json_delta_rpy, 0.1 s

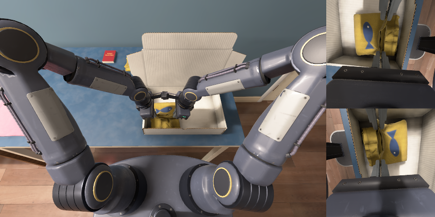R 374 -59 91, 6 23 -97, 100 0 6, 4. L 378 44 88, 6 -23 -97, -100 -1 -6, 5. Base. Head 0 60. Camera 39 0 736, 49 0 -87, 0 -100 0

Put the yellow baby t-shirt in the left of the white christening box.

{"right": {"position": {"x": -4.7, "y": 0.1, "z": -3.8}, "grip": 0.03}, "left": {"position": {"x": -5.2, "y": 0.0, "z": -3.9}, "grip": 0.07}}
